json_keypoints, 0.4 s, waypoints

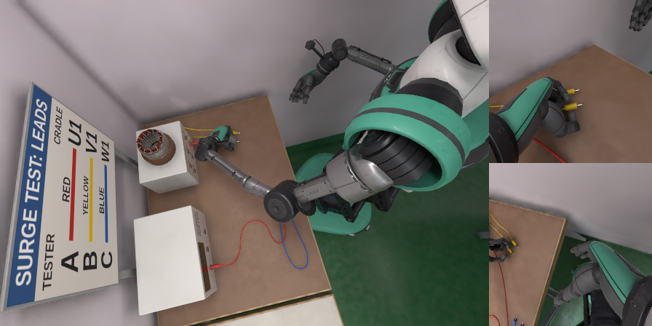R 340 -25 943, -15 85 -51, 64 -31 -71, 96, tips 15 -12 123, 21 106 124, 4 106 125, -13 107 122, -28 104 102. L 468 252 859, -26 -25 -93, -69 73 0, 13, tips 17 -27 106, 17 -67 108, 7 -44 74, -10 -40 66, -22 -39 59. Base. Camera 97 510 1751, 28 -22 -93, -77 -63 -9
{"right": {"points": [358.5, -127.0, 1003.6, 303.2, -7.4, 983.8, 377.0, -43.1, 901.8], "thumb": [15.0, -12.0, 123.1], "index": [21.1, 105.7, 124.2], "middle": [4.0, 106.2, 125.3], "ring": [-12.5, 106.7, 121.6], "little": [-28.1, 104.4, 102.2]}, "left": {"points": [498.7, 282.3, 971.0, 456.3, 264.5, 858.9, 479.3, 240.2, 859.1], "thumb": [17.4, -26.9, 106.3], "index": [17.3, -67.2, 108.1], "middle": [6.7, -43.7, 73.7], "ring": [-10.3, -39.9, 65.7], "little": [-21.7, -39.4, 59.4]}, "base": [0.0, 0.0, 0.000]}

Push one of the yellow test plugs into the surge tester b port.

{"right": {"points": [358.5, -126.8, 1003.6, 303.2, -7.2, 983.8, 377.1, -42.9, 901.8]}, "left": {"points": [494.4, 288.1, 962.6, 452.1, 270.4, 850.5, 475.3, 245.9, 850.6], "thumb": [17.4, -27.1, 106.3], "index": [17.3, -67.1, 108.1], "middle": [6.7, -43.7, 73.8], "ring": [-10.4, -39.8, 65.0], "little": [-21.5, -39.3, 59.6]}, "base": [-0.1, -0.1, 0.000]}
